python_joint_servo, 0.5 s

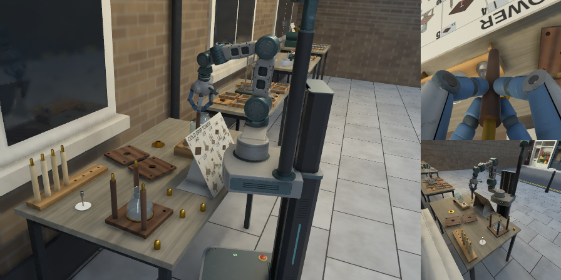R joints 96 -83 -10 124 17 56 -31, 323 -296 313, 12 -20 -97, 99 6 11, 17, tips 0 -17 157, 18 0 157, 0 19 157, -18 0 156. Torso joints 593. Base. Camera 148 1345 835, 6 -92 -39, -99 -9 6
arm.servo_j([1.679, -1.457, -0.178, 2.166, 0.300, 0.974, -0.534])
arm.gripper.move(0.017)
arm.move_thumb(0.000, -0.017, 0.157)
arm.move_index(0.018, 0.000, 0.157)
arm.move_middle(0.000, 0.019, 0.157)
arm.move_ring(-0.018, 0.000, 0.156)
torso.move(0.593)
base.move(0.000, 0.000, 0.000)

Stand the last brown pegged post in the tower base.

arm.servo_j([1.555, -1.818, -0.154, 2.139, 0.415, 1.041, -0.252])
arm.gripper.move(0.002)
arm.move_thumb(0.000, -0.008, 0.153)
arm.move_index(0.005, 0.001, 0.150)
arm.move_middle(0.000, 0.003, 0.148)
arm.move_ring(-0.005, 0.001, 0.150)
base.move(0.000, 0.000, 0.001)
